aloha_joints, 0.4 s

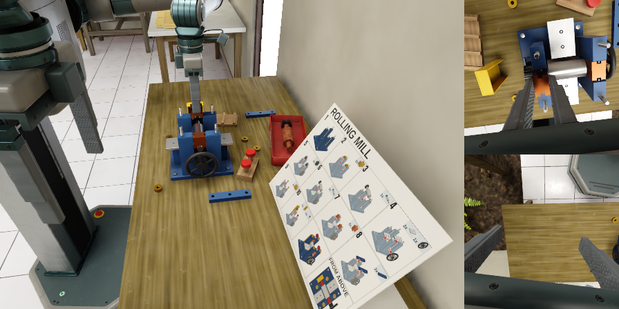R joints 12 110 7 124 -63 94 -146, 368 -477 1139, 0 0 -100, 0 100 0, 128. L joints 92 18 -87 117 94 -92 -72, 473 5 982, 0 0 -100, 16 -99 0, 24. Torso joints 693. Base. Camera 593 -789 1424, -1 79 -62, 100 2 0
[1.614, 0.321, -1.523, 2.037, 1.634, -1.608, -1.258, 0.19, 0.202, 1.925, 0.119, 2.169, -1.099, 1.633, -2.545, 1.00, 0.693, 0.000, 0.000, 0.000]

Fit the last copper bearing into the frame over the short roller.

[1.596, 0.320, -1.536, 2.040, 1.611, -1.599, -1.256, 0.11, 0.202, 1.924, 0.118, 2.169, -1.099, 1.633, -2.544, 1.00, 0.693, 0.000, 0.000, 0.000]
